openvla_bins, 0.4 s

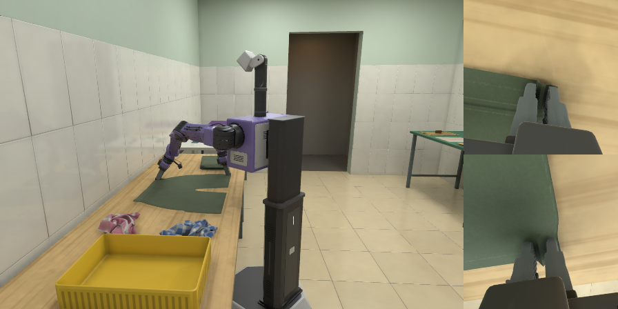R -26 125 1992, 26 94 21, 8 -24 97, 14. L -469 146 1907, -50 83 24, 7 -24 97, 13. Base. Camera 616, -1 -97 -24

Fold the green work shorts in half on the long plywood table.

127 128 126 128 128 128 22 128 129 126 127 128 128 17 128 128 128
